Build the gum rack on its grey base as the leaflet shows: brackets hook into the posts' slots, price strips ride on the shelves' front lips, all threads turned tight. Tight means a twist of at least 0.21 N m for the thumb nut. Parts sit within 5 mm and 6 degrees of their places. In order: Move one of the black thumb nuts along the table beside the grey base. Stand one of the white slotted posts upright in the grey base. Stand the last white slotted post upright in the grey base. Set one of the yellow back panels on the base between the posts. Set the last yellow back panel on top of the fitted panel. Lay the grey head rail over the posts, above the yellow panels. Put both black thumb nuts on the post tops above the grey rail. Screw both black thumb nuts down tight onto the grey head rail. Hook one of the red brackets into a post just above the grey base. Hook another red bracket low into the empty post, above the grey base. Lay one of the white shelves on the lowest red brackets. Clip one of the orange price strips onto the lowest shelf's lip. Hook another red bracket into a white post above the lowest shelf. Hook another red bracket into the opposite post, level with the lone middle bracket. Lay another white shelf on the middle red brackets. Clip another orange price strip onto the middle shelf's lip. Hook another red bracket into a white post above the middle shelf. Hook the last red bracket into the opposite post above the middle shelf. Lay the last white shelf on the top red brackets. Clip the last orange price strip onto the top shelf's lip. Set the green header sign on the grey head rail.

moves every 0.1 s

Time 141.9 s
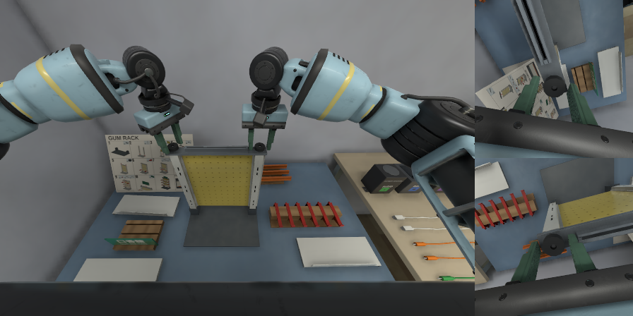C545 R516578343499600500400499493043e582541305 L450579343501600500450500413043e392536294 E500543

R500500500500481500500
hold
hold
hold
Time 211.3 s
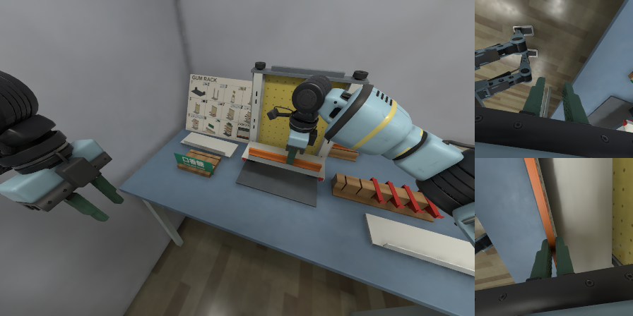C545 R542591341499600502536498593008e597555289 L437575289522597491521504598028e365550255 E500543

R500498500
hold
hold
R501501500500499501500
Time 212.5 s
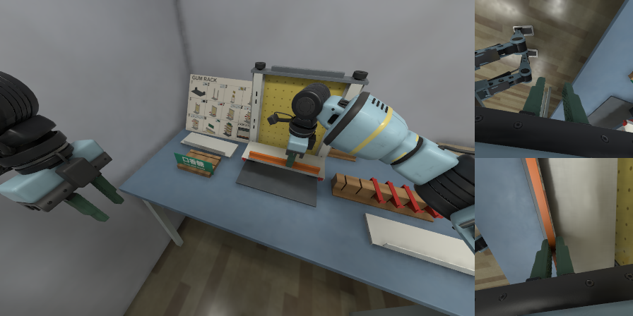C545 R543596342499600502535499594008e598558289 L437575289522597491521504598028e365550256 E500543

R501510502
R501511502e503502499
R501507502
R501506502
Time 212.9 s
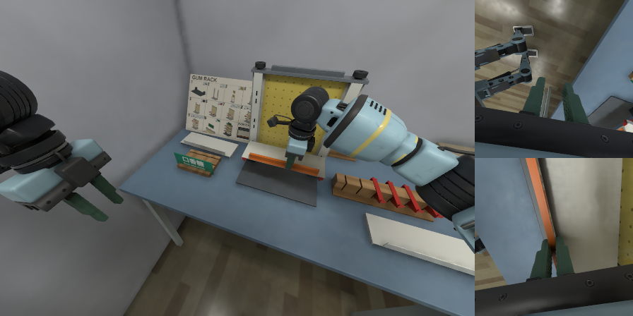C544 R543598343499600503535498594008e598558289 L437574289522597492521504598028e365550256 E500543

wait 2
R501502502
R501499502
R501494501
R500488501
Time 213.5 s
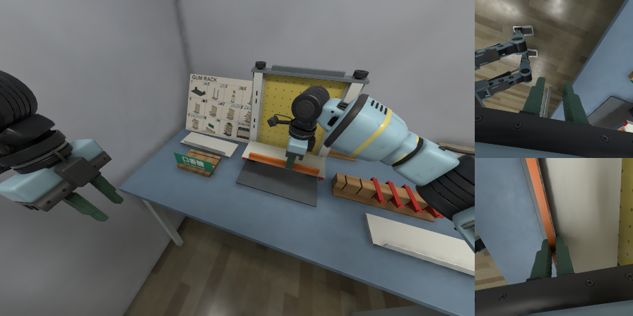C545 R543597342498600502535498594008e598557288 L437574289522597491521504598028e365550255 E500543

R500485500
R500486500500500499500
R500489499
R499491499
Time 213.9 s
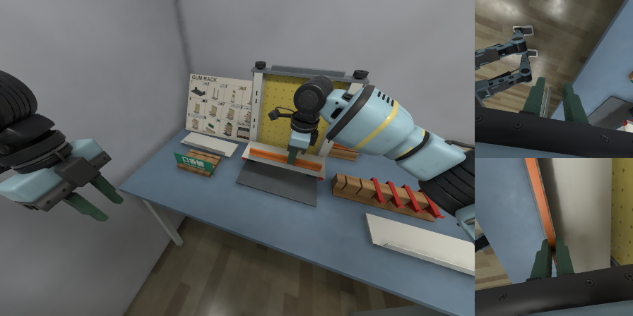C545 R543591342499600503535498594008e598555289 L437574289522597491521504598028e365550255 E500543

hold
R500498500
hold
hold
R498501500500499501500
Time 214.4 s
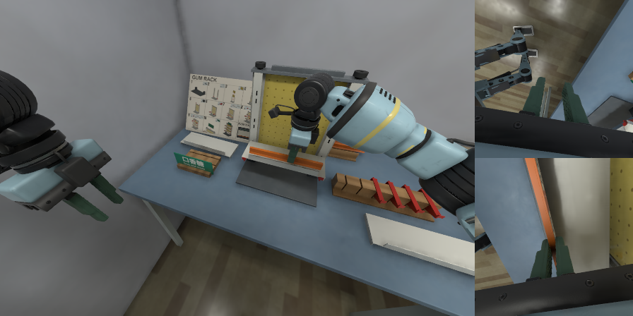C545 R543590342499600502535498594008e598554289 L437574289522597491521504598028e365550255 E500543

R496502500500499502500
R496506501
R498509501
R500510501
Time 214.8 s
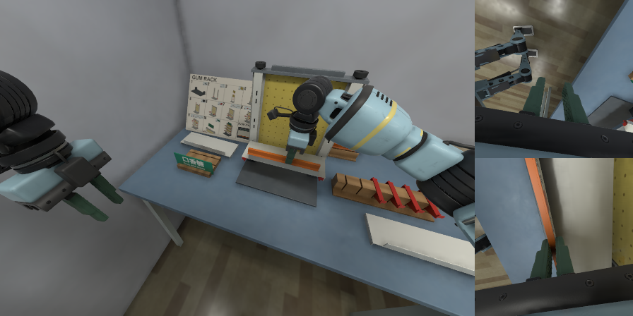C545 R542592342497600502534499594008e597556289 L437574289522597491521504598028e365550255 E500543

R501508501
R502510502
R501508503
R501508503501499500500
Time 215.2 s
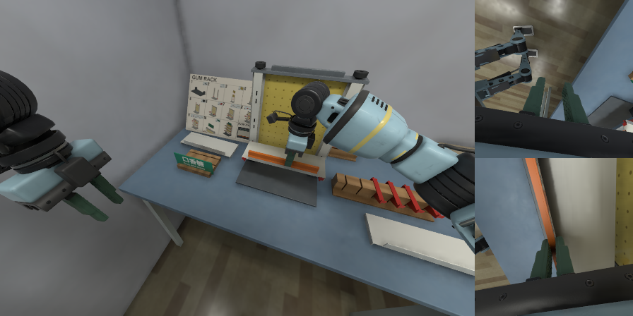C545 R542595343498600502535499594008e597557289 L437574289522597491521504598028e365550256 E500543

R501510503
R501510503
R501506502
R501505502
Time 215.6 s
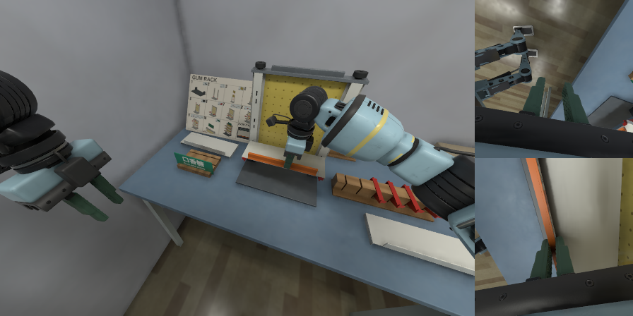C544 R542598343498600502535499594008e597558289 L437574289522597492521504598028e365550256 E500543

hold
hold
R501502502
R501498502
R501493501
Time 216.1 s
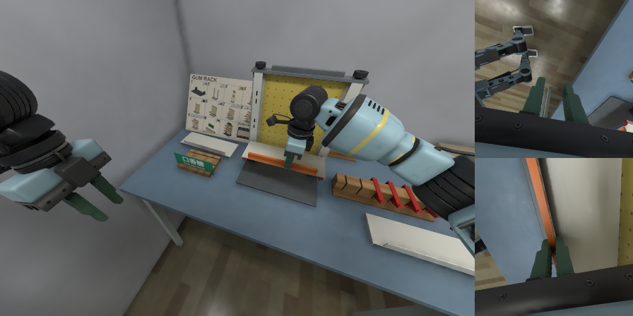C545 R542597343497600502535499594008e597558289 L437574289522597491521504598028e365550255 E500543

R500488501
R500486500500500500500
R500486500500500499500
R500488499
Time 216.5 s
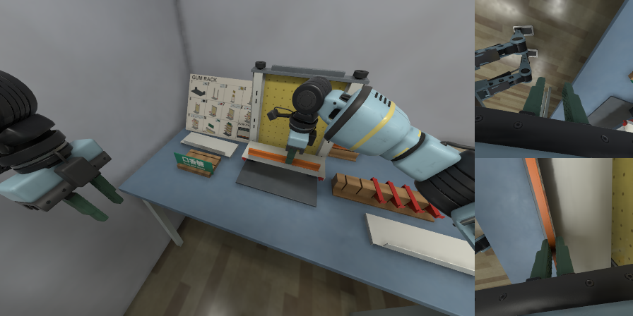C545 R542592343498600502535499594008e597556289 L437574289522597491521504598028e365550255 E500543

R499491499e500492501
R499495500
R500498500
hold
hold
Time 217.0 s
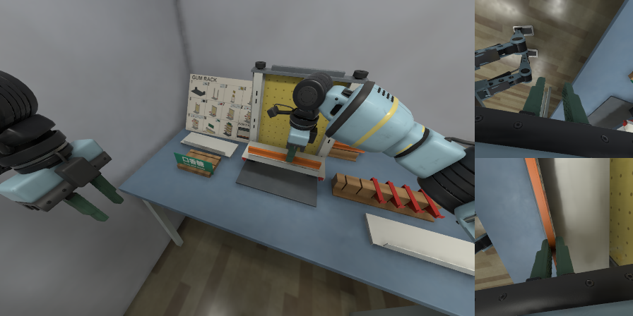C545 R542590342498600502534499594008e597554289 L437574289522597491521504598028e365550255 E500543

R501501500500500501500
R503503499501499501500
R503507499501499501500
R501509500
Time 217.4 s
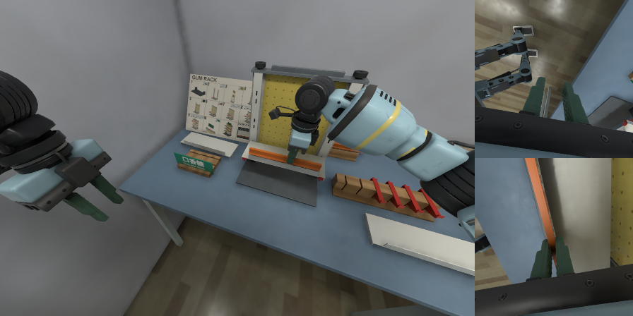C545 R543592342496600503534498594008e598555288 L437574289522597491521504598028e365550255 E500543

R500510501
R500509502
R501508502
R501507504
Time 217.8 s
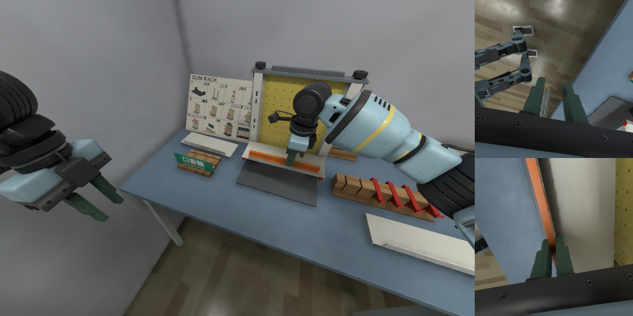C544 R543595343497600502535499594008e598557289 L437574289522597492521504598028e365550256 E500543

R501509504
R501510503
R502512504
R502510504
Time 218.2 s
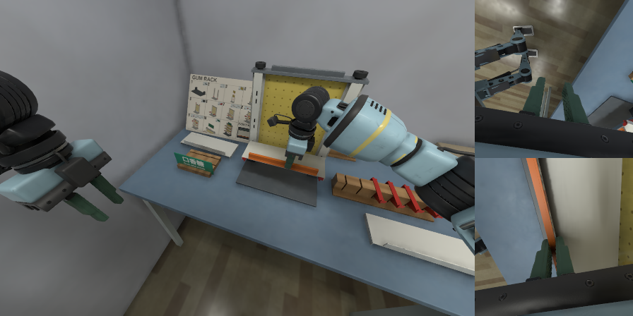C544 R542598343497600502535499594008e598558288 L437574289522597492521504598028e365550256 E500543

hold
hold
hold
R502502503
R502498503
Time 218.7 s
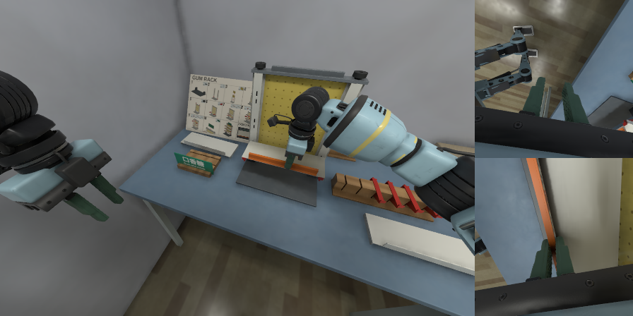C544 R542598343497600502535499594008e598558288 L437574289522597492521504598028e365550256 E500543

R501493502
R501489501
R501486500500500500500
R500486500
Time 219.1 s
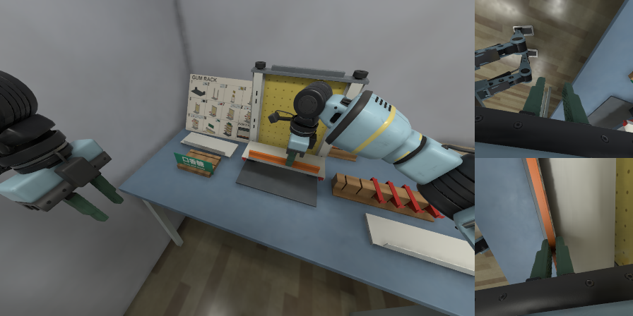C545 R543594343496600503535499594008e598557288 L437574289522597491521504598028e365550255 E500543

R499488500
R499491499
R500495499
hold
